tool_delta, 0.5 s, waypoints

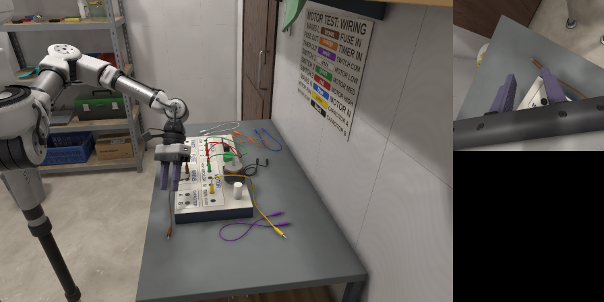R -172 503 676, -9 79 -61, -75 34 56, 40. Base. Camera 636, -1 50 87, 100 1 0

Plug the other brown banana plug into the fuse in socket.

R482505567497502437500
